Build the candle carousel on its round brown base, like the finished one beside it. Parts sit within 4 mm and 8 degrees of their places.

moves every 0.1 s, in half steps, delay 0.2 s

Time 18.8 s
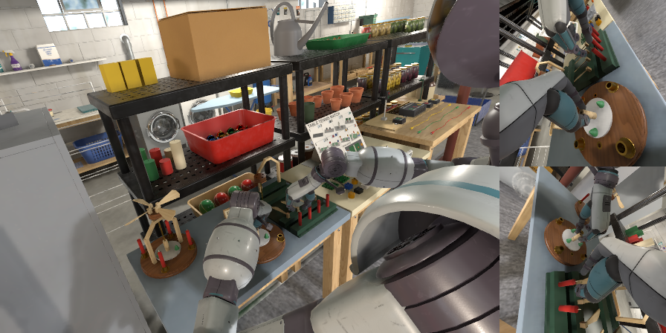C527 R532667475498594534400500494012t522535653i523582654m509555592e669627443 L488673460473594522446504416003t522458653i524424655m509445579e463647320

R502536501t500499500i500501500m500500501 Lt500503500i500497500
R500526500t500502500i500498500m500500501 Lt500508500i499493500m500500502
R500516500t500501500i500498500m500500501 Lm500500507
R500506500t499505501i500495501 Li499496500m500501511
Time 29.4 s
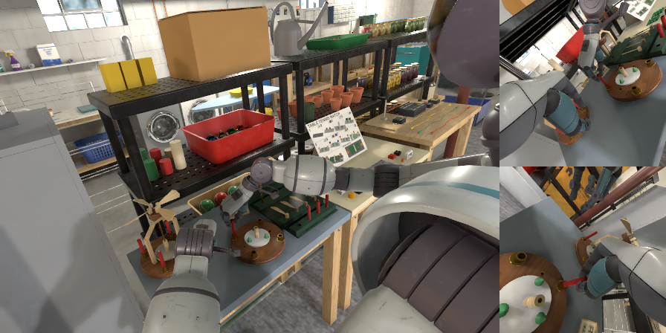C527 R464667464477594527415494448001t521542653i525571655m509555579e606627446 L449652413481594528505529404015t521467653i523416655m509446593e458640264

R499520502t504509498i501492498
R499516502t501503499i500497499
R500510500t500499500i500501500
R500510500
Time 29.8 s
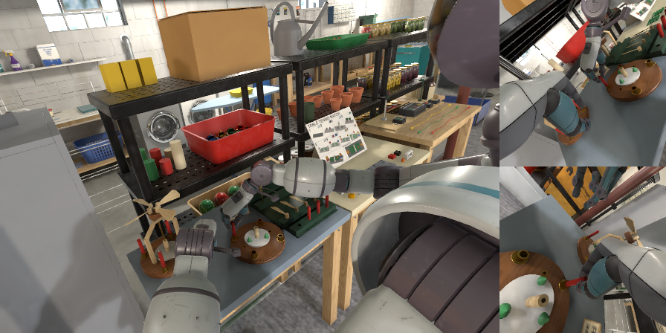C527 R464670464477594527415494448001t521542653i525571655m509555579e606628445 L449652413481594528505529404015t521467653i523416655m509446593e458640264

Rt500499500i500501500
Rt500499500i500501500
Rt500497500i500503500
Rt500493500i499509499m500500502
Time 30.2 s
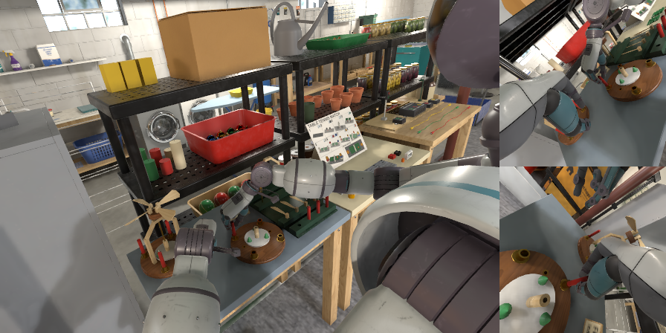C527 R464671464477594527415494448004t521540653i525573655m509555579e606628445 L449652414481594528505529404015t521467653i523416655m509446593e458640264

Rm500497505
Rt501496500m500499508
R500496500t501500500m500500508
R500480500t500501500m500501508
R502462501t500502500m500500506
